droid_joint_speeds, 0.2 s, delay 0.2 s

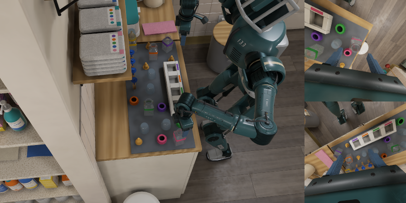R joints 117 22 -83 100 -62 102 -86, 368 -43 1175, 0 0 -100, 21 98 0, 76. L joints 128 68 -122 104 104 -90 44, 423 366 1043, 0 -1 -100, -20 98 0, 74. Torso joints 400. Base. Camera 626 984 2290, -6 -52 -85, -100 9 1

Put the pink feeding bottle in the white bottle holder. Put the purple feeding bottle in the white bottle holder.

[-0.16, 0.51, -0.23, 0.32, -0.26, -0.17, 0.39, 0.36, -0.01, 0.00, -0.01, 0.00, -0.01, 0.02, 0.00, 0.36, 0.000, 0.000, 0.000, 0.00]
